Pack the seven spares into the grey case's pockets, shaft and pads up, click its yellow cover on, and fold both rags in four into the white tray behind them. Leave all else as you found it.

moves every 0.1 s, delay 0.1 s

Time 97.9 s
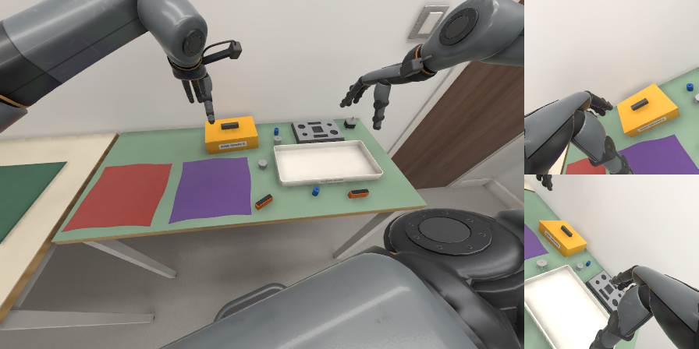C551 R567566358500600499463501593096t517487622i529606624m506607625r482607621e607508254 L463565362500600500537500407096t517513622i529394623m506393625r482393621e406532279

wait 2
Lr501511501
Lr504542495
Lr505562468
Lr503550450
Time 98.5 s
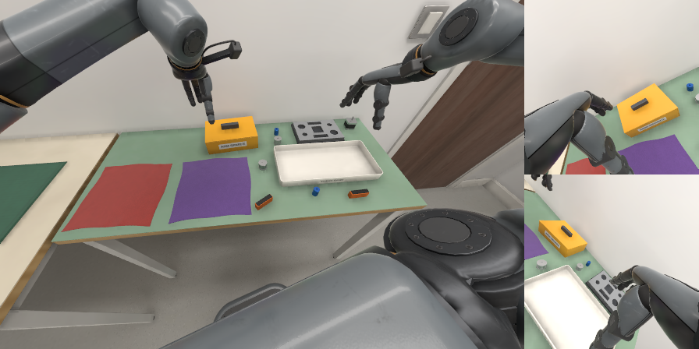C551 R567566358500600499463501593096t517487622i529606624m506607625r482607621e607508254 L463565362500600500537500407096t517513622i529394623m506393625r485424619e406532279

Lr501522458
hold
Lr500501493
Lr500499495
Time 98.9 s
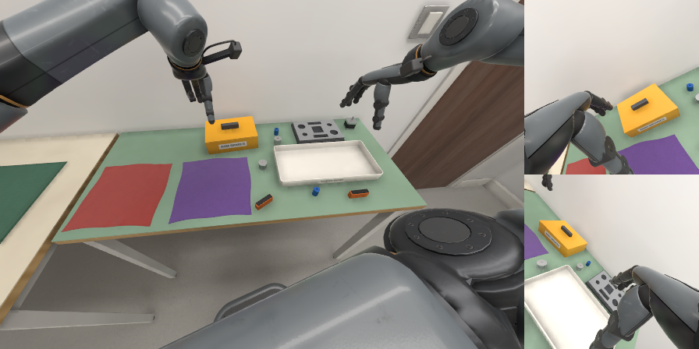C551 R567566358500600499463501593096t517487622i529606624m506607625r482607621e607508254 L463565362500600500537500407096t517513622i529394623m506393625r487460571e406532279

hold
Rr501490501
Rr504458495
Rr505437468
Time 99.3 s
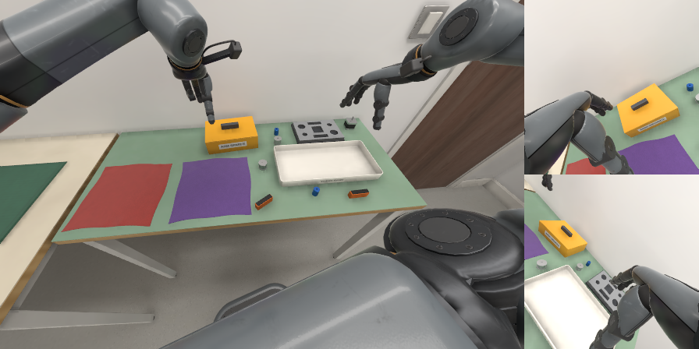C551 R567566358500600499463501593096t517487622i529606624m506607625r483599622e607508254 L463565362500600500537500407096t517513622i529394623m506393625r487459567e406532279

Rr503450449
Rr501479455
hold
Rr500500493
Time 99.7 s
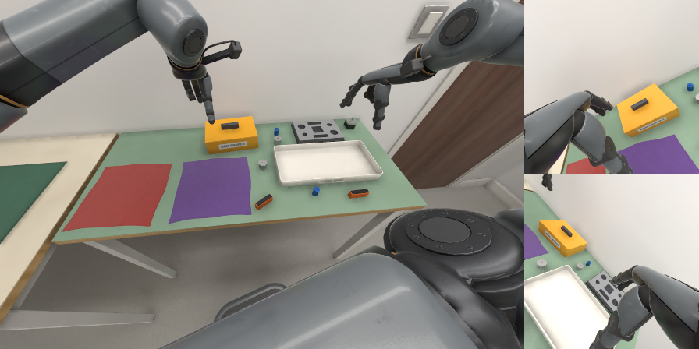C551 R567566358500600499463501593096t517487622i529606624m506607625r487540571e607508254 L463565362500600500537500407096t517513622i529394623m506393625r487459567e406532279

hold
R500498500r500500499 L500498500
R500495500e500495500 L500495500e500495500
R500490500e500490500 L500490500e500490500
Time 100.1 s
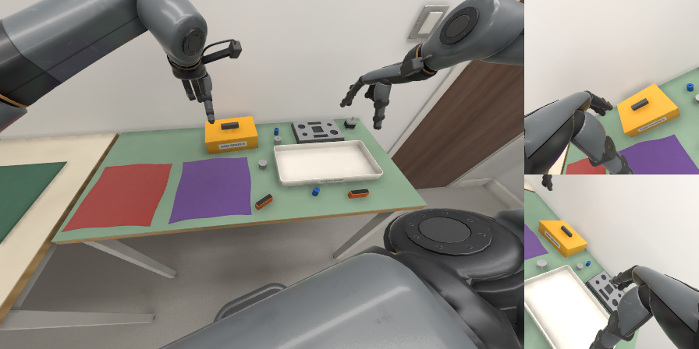C551 R567566358500600499463501593096t517487622i529606624m506607625r487540567e607508254 L463564362500600500537500407096t517513622i529394623m506393625r487459567e406532279

R500486499e500485500 L500486499e500485500
R500481499e500481500 L500482499e500482500
R500477500e500479500 L500477500e500479500
R500473500e500478500 L500473500e501476500
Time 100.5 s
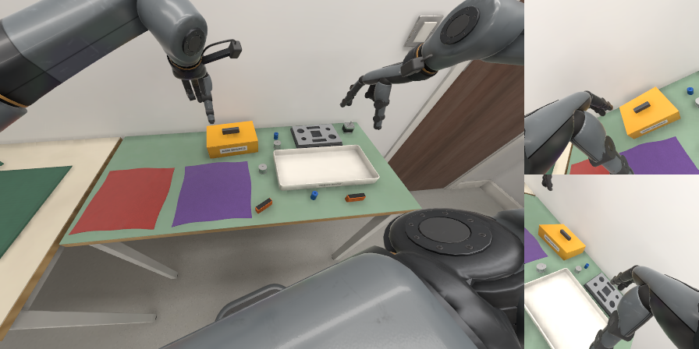C551 R567566358500600499463501593096t517487622i529606624m506607625r487540567e607509254 L463564362500600500537500407096t517513622i529394623m506393625r487459567e406533279

R500475500e500478500 L500474500e500476500
R500477500e500478500 L500477500e500478500
R499478500e500478500 L500479500e500479500
R499479500e500478500 L499479500e500479500
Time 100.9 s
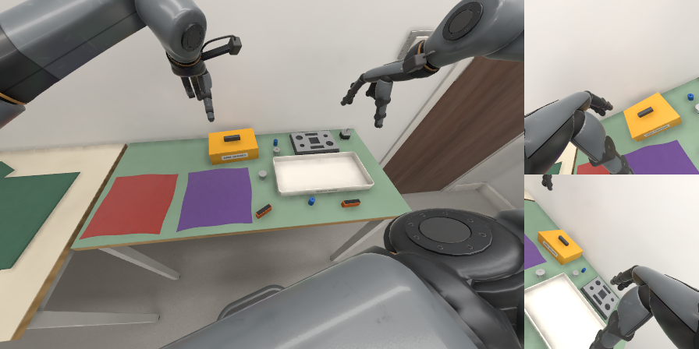C551 R567565358500600499463501593096t517487622i529606624m506607625r487540567e607509254 L463563362500600500537500407096t517513622i529394623m506393625r487459567e407532279

R500479500e500478500 L499479500e500478500
R500478500e500478500 L500478500e500478500
R500478500e500479500 L500478499e500478500
R500480500e500479500 L500480499e500479500
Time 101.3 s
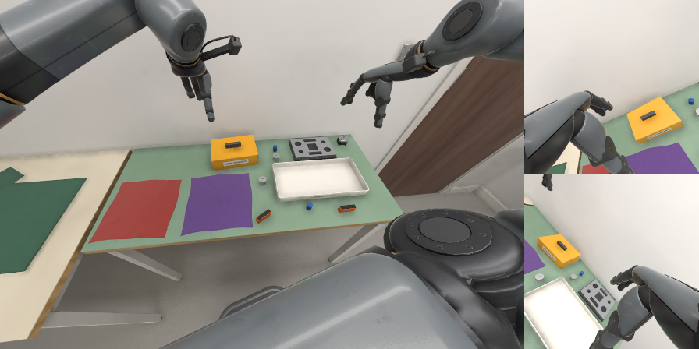C551 R567565358500600499463501593096t517487622i529606624m506607625r487540567e607509254 L463563362500600500537500407096t517513622i529394623m506393625r487459567e407532279

R500479500e500479500 L500480500e500479500
R500478499e500479499 L500479500e500479500
R500478500e500479499 L500478500e500479500
R500481500e500480500 L500480500e500480500
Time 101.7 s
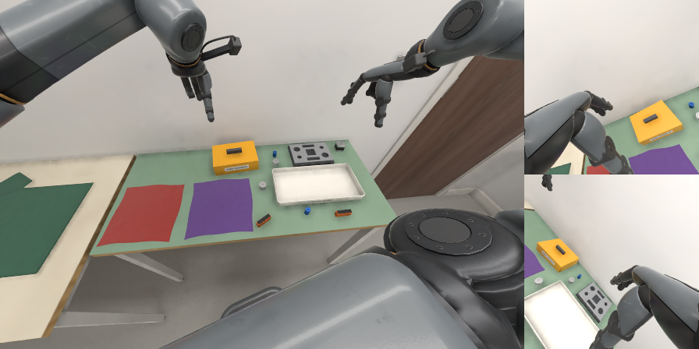C551 R567565358500600499463501593096t517487622i529606624m506607625r487540567e607509254 L463563362500600500537500407096t517513622i529394623m506393625r487459567e406532279

R500481500e500480500 L500480500e500480500
R500480500e500480500 L500480500e500480500
R500480500e500480500 L500481500e500481500
R500480499e500480500 L500481500e500481500
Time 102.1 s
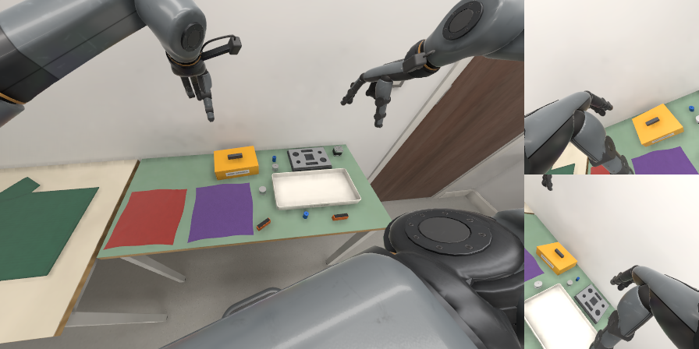C551 R567565358500600499463501593096t517487622i529606624m506607625r487540567e607508254 L463563362500600500537500407096t517513622i529394623m506393625r487459567e407532279

R500480499e500480500 L500479499e500480500
R500480500e500480500 L500479499e500479500
R500480500e500480500 L500480500e500480500
R500481500e500480500 L500482500e499481500
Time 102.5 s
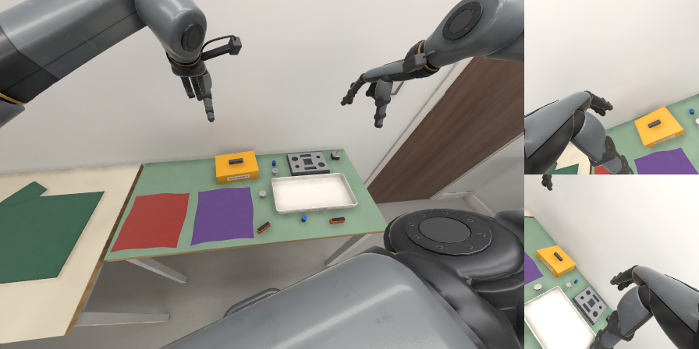C551 R567565358500600499463501593096t517487622i529606624m506607625r487540567e607507254 L463563362500600500537500407096t517513622i529394623m506393625r487459567e407531279

R500486500e501481501 L500486500e499483500
R499491500e501486501 L499491500e499488500
R499496500e500494500 L500496500
hold
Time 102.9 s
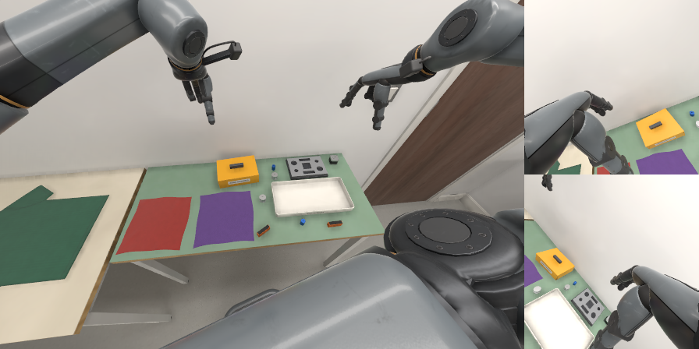C551 R567567358500600499463501593096t517487622i529606623m506607625r487540567e608508255 L463565362500600500537500407096t517513622i529394623m506393625r487459567e406532279

hold
hold
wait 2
L501501499500500498500
L505505498499500495500
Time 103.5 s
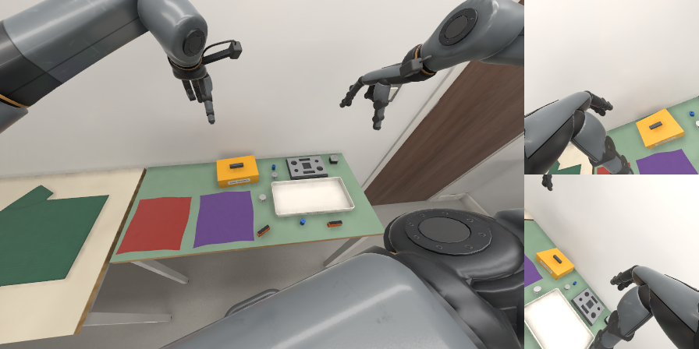C551 R567566358500600499463501593096t517487622i529606623m506607625r487540567e607507255 L463564362500600500537500407096t517513622i529394623m506393625r487459567e406532279

L510509496498501491500
L514513494497501487500
L518514492496500482500e491515496
L522515490495499477500e490517495
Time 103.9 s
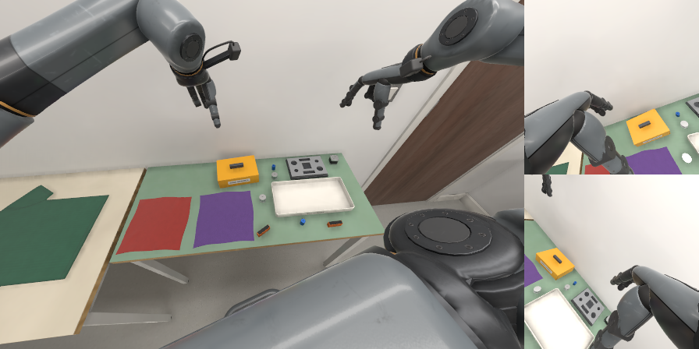C551 R567566358500600499463501593096t517487622i529606623m506607625r487540567e607507255 L467568361513599497535493407096t517513622i529394623m506393625r487459567e405536279

L525514487494498473500e488523493
Re500499500 L527510485493497470500e487529492
L527505484491495465500e487534490
L526499483489493462500e486536486
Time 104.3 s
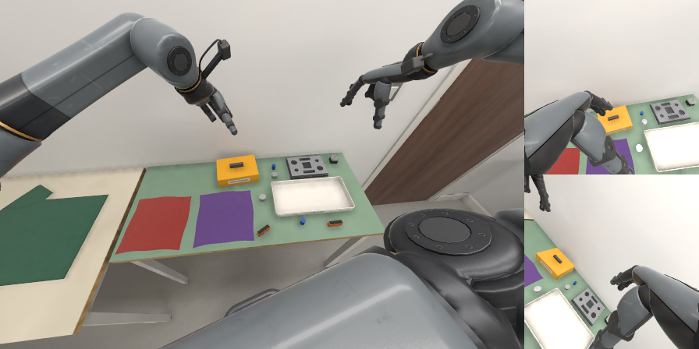C551 R567566358500600499463501593096t517487622i529606623m506607625r487540567e607507254 L480573355549586490531472409096t517513622i529394623m506393625r487459567e400545277

L521493484487491459500e486537483
L515485487485488456500e486538479
L505478491482485453500e487541475
L493473495479483451500e488542471
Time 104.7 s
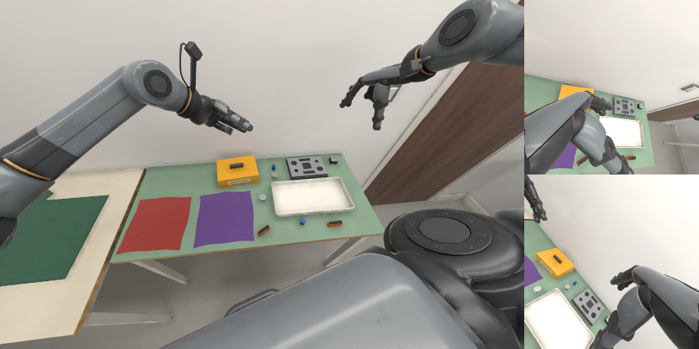C551 R567567358500600499462501593096t517487622i529606623m506607625r487540567e607507255 L491569348590541488516441421096t517513622i529394623m506393625r487459567e394561270

L479472500477481450500e489541466
L464475506474479449500e492540463
L448481511471477447500e494539458
L435491513470476447500e496537455
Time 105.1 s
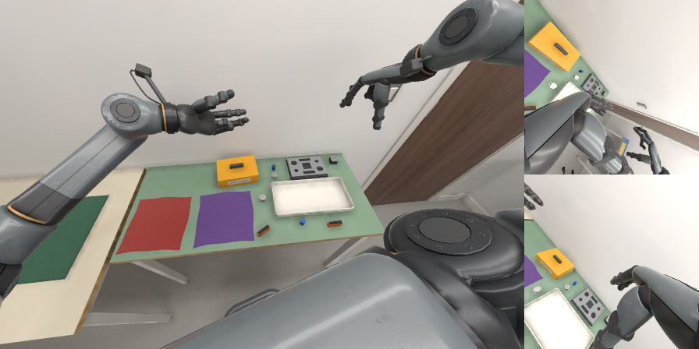C551 R567566358500600499463501593096t517487622i529606623m506607625r487540567e607507255 L483555349594469514481418446096t517513622i529394623m506393625r487459567e390578256

L424505513469476448500e498533453
L415521511467476448500e501530450
L411536506467475448500e504527449
L411552497466475449500e506523447
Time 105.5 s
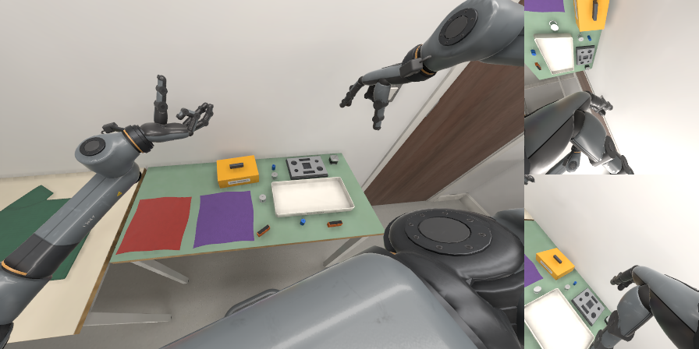C551 R567566358500600499462501593096t517487622i529606623m506607625r487540567e608507255 L449555357538434565434432469096t517513622i529394623m506393625r487459567e388591236

L416566487466475450500e508518447
L423576477467474452500e509512448
L433582466468474454500e510508450
L442587456467474454500e510504451
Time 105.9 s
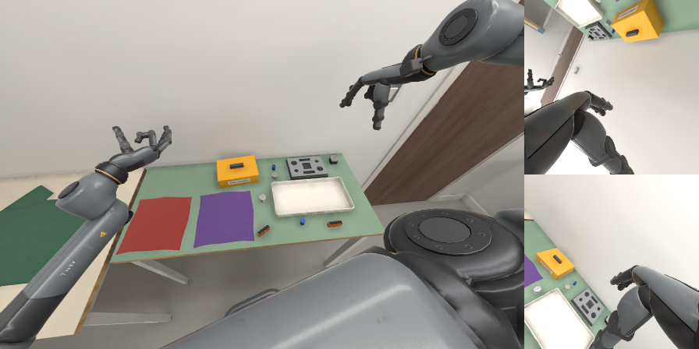C551 R567566358500600499463501593096t517487622i529606623m506607625r487540567e608507255 L410583353469474592410475463096t517513622i529394623m506393625r487459567e391598214

L452585448468474453500
L464575445471473454500
L474565445473473457500
L484553448475475460500
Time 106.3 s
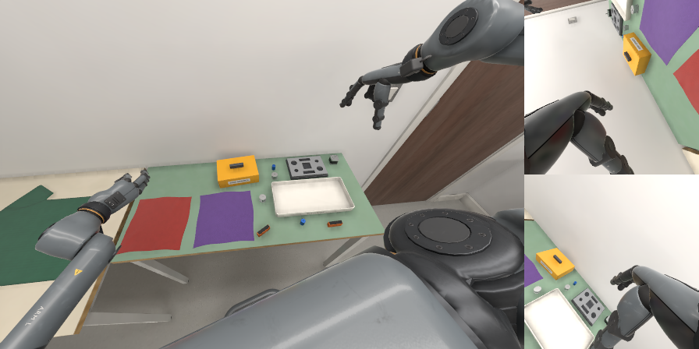C551 R567566358500600499463501593096t517487622i529606623m506607625r487540567e608507255 L388620331445547569426511433096t517513622i529394623m506393625r487459567e394597195

L492544451478477464500e504491479
L499535455480479468500
L504528459482481472500
L506522464484483477500
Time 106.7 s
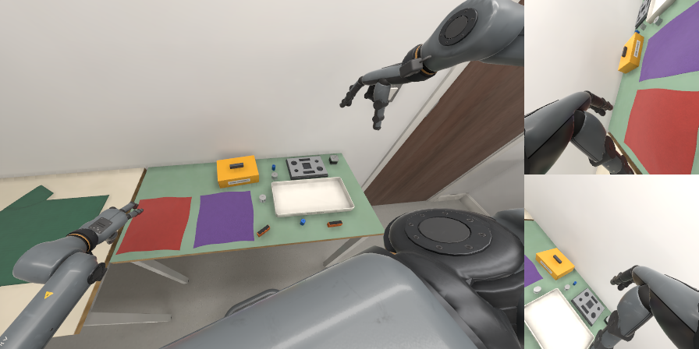C551 R567566358500600499463501593096t517487622i529606623m506607625r487540567e608507255 L384641311463586535458518411096t517513622i529394623m506393625r487459567e396593185

L507517469486485481500
L507512475489488484500
L506508481491492488500
L504505487494495492500
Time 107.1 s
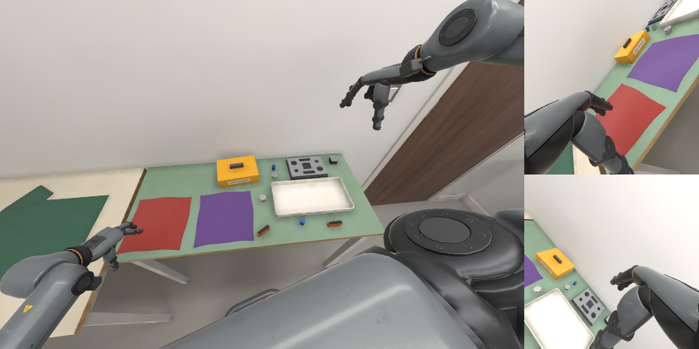C551 R567567358500600499463501593096t517487622i529606623m506607625r487540567e607507255 L388651294492600506487505401096t517513622i529394623m506393625r487459567e397591180

L503503493496497496500
L501501497
hold
L500500500500500500500
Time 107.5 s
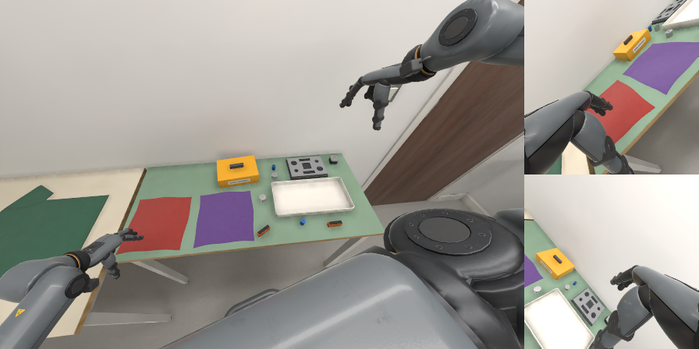C551 R567567358500600499463501593096t517487622i529606623m506607625r487540567e608507255 L390652290500600500492500400096t517513622i529394623m506393625r487459567e397590179

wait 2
R498500500500499500500
R494502501500497500500
R487505503501494500500e500500508
R479508504502490501500e500499512
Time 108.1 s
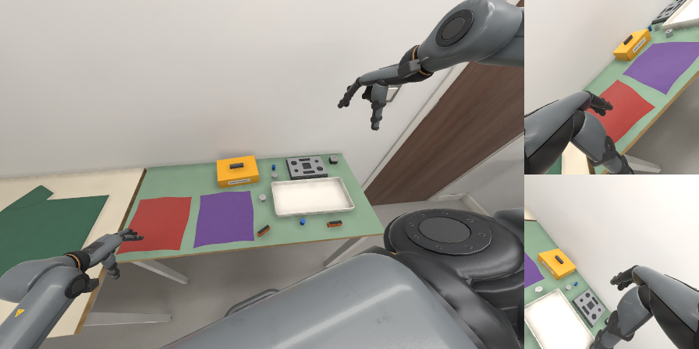C551 R565567358500600499460500591096t517487622i529606623m506607625r487540567e608508255 L390652290500600500493500400096t517513622i529394623m506393625r487459567e397590179

R472511505502487501500e501500516
R466514505503485502500e501501520
R461517504504483503500e501503523
R457518503505482504500e502506526
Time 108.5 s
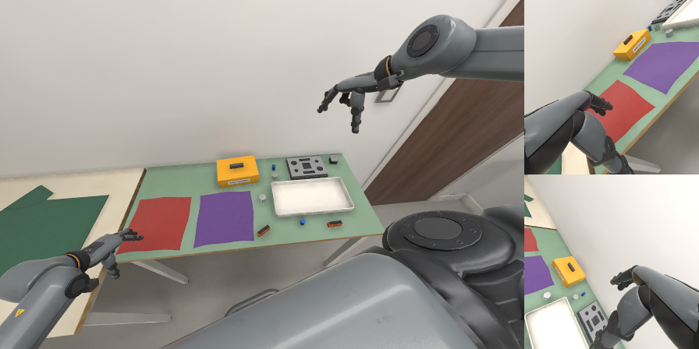C551 R552572360497600503442496581096t517487622i529606623m506607625r487540567e608508262 L390652290500600500492500400096t517513622i529394623m506393625r487459567e397590179

R454520502506482506500e502510528
R452522501507482507500e503514530
R452523499508483508500e504518530
R453523498509485510500e505523529
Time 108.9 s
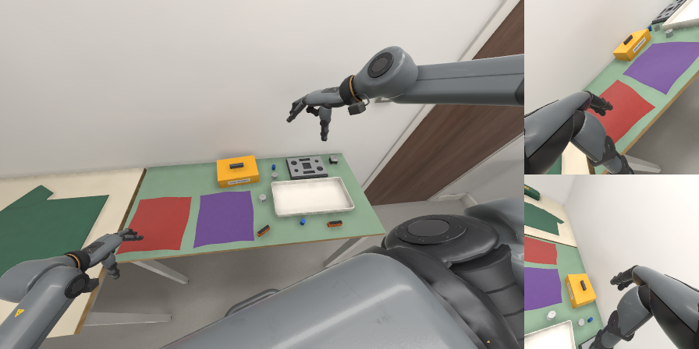C551 R534580361489599509425486564096t517487622i529606623m506607625r487540567e609512275 L390652290500600500492500400096t517513622i529394623m506393625r487459567e397590179

R458523499509489510500e506529527
R464524499509493510500e507534524
R471524500509498509500e508539519
R480525502509502506500e509542514
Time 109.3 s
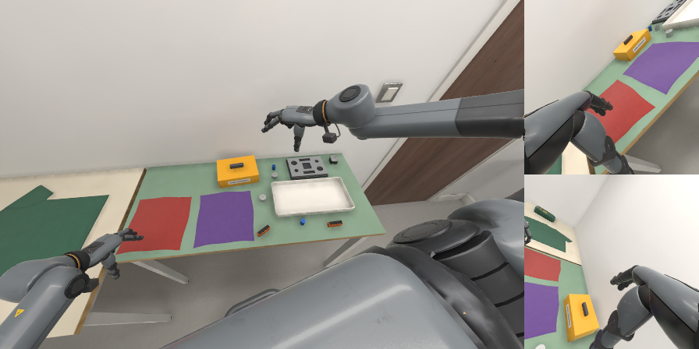C551 R514591360471594519419466547096t517487622i529606623m506607625r487540567e611523286 L390652290500600500492500400096t517513622i529394623m506393625r487459567e397590179

R491523507508505503500e509543507
R503520513508507500500e508541501
R513521516507508496500e507539497
R519521516505508493500e506536494
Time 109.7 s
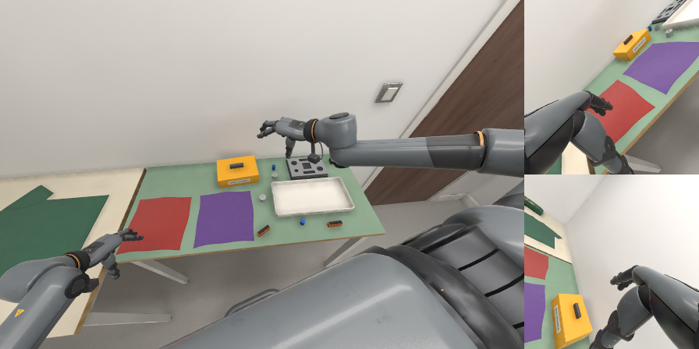C551 R512601365471590532423458548096t517487622i529606623m506607625r487540567e615541290 L390652290500600500492500400096t517513622i529394623m506393625r487459567e397590179

R524527511502507491500e506536490
R526532505499505489500e505534488
R528536497496503487500e504531486
R528538489493500487500e504531482 L500500500
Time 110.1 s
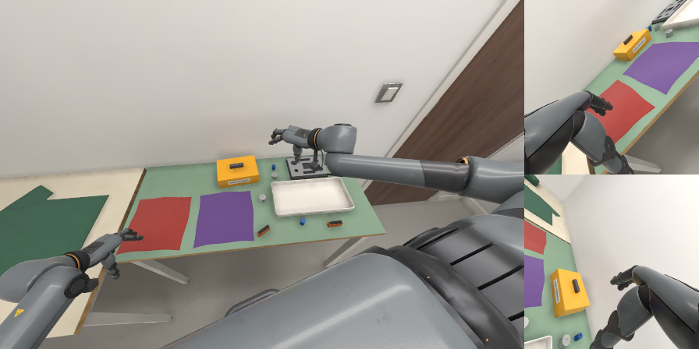C551 R521611369484592536423466554096t517487622i529606623m506607625r487540567e617556286 L390652290500600500492500400096t517513622i529394623m506393625r487459567e397590179

R526537483492497488500e502530481
R524536478491494488500e501528480
R522534473490492490500e501523479
R519530470490490492500e500521479
